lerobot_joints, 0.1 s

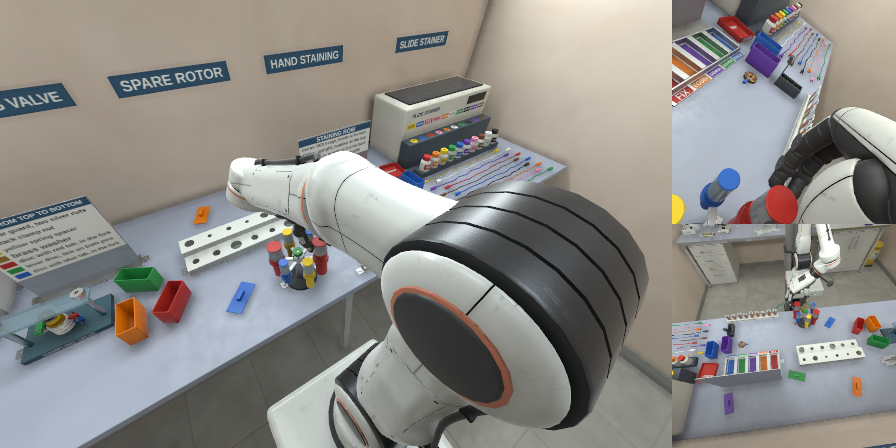R joints -6 -11 128 -64 86 86, 435 -93 169, 0 0 -100, 1 -100 0, 33, tips 21 39 176, 34 94 178, 8 94 177, -14 60 80, -31 59 72. Torso joints 433. Base. Head -32 45. Camera 10 114 702, 60 -37 -70, -52 -85 0
{"j1.pos": -6.5, "j2.pos": -11.3, "j3.pos": 127.8, "j4.pos": -64.0, "j5.pos": 86.2, "j6.pos": 86.2, "grip.pos": 24, "thumb_x.pos": 20.8, "thumb_y.pos": 39.4, "thumb_z.pos": 176.3, "index_x.pos": 33.8, "index_y.pos": 93.9, "index_z.pos": 177.7, "middle_x.pos": 8.4, "middle_y.pos": 94.0, "middle_z.pos": 177.1, "ring_x.pos": -14.5, "ring_y.pos": 60.1, "ring_z.pos": 79.6, "little_x.pos": -31.1, "little_y.pos": 59.2, "little_z.pos": 72.4, "t1.pos": 432.9, "forward.pos": 0.0, "left.pos": 0.0, "turn_left.pos": 0.0, "pan.pos": -31.6, "tilt.pos": 44.8}

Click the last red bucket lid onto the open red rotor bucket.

{"j1.pos": -6.4, "j2.pos": -10.7, "j3.pos": 128.8, "j4.pos": -63.7, "j5.pos": 84.4, "j6.pos": 88.0, "grip.pos": 13, "thumb_x.pos": 23.1, "thumb_y.pos": 56.9, "thumb_z.pos": 172.0, "index_x.pos": 32.9, "index_y.pos": 84.6, "index_z.pos": 175.9, "middle_x.pos": 8.2, "middle_y.pos": 86.6, "middle_z.pos": 174.6, "ring_x.pos": -14.8, "ring_y.pos": 60.5, "ring_z.pos": 79.4, "little_x.pos": -30.5, "little_y.pos": 59.2, "little_z.pos": 72.3, "t1.pos": 432.9, "forward.pos": 0.0, "left.pos": 0.2, "turn_left.pos": 0.0, "pan.pos": -31.5, "tilt.pos": 44.8}
